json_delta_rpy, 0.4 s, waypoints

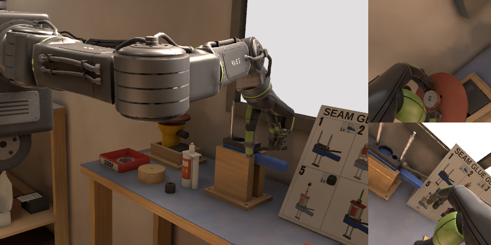R 458 -388 205, 1 0 -100, 99 12 1, 70, tips 15 4 125, 24 89 125, 6 90 126, -10 40 66, -22 39 60. L 598 152 166, 0 0 -100, -100 -4 0, 40, tips 15 -19 124, 24 -74 126, 7 -74 125, -10 -40 66, -22 -40 59. Base. Camera -193 -981 465, 58 78 -24, 81 -59 4

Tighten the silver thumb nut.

{"right": {"position": {"x": -0.2, "y": 0.0, "z": 0.2}, "rotation": {"roll": 0.0, "pitch": 0.4, "yaw": 0.5}, "grip": 0.74, "thumb": {"thumb_x": 0.1, "thumb_y": -0.8, "thumb_z": -0.1}, "index": {"index_x": -0.1, "index_y": 0.5, "index_z": 0.0}, "middle": {"middle_x": 0.0, "middle_y": 0.6, "middle_z": 0.0}, "ring": {"ring_x": -0.1, "ring_y": 0.1, "ring_z": -0.7}, "little": {"little_x": 0.3, "little_y": -0.1, "little_z": 0.1}}, "left": {"rotation": {"roll": -0.3, "pitch": -0.1, "yaw": 51.1}, "grip": 0.42, "thumb": {"thumb_x": -0.1, "thumb_y": -0.1, "thumb_z": 0.0}, "index": {"index_x": -0.2, "index_y": -0.4, "index_z": 0.0}, "middle": {"middle_x": 0.0, "middle_y": -0.1, "middle_z": 0.0}, "ring": {"ring_x": 0.0, "ring_y": 0.0, "ring_z": 0.2}, "little": {"little_x": 0.0, "little_y": 1.0, "little_z": 1.0}}, "base": {"forward": -0.5, "left": 0.2, "turn_left": 0.0}}
